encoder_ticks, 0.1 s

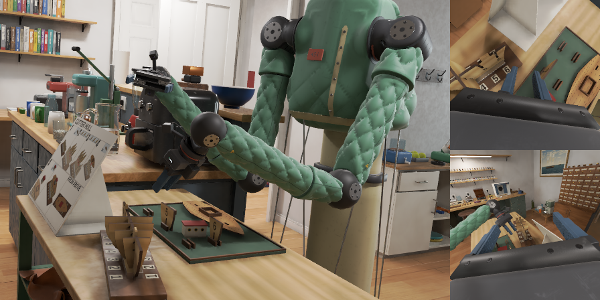R joints 12 -4 29 129 64 -84 129, 680 -310 395, 78 63 -7, 63 -76 15, 110. L joints 29 -1 -17 86 42 -95 123, 838 -51 152, 7 -61 -79, -99 -11 -1, 32. Torso joints 901. Base. Camera 1767 903 466, -77 -62 -15, -64 76 9
2180,1998,2378,3517,2777,1096,3512,110,2383,2033,1859,3028,2521,969,3449,32,901,0,0,2048

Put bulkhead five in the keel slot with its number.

2180,1998,2378,3517,2777,1096,3512,110,2387,2045,1834,3022,2577,925,3382,32,901,0,0,2048
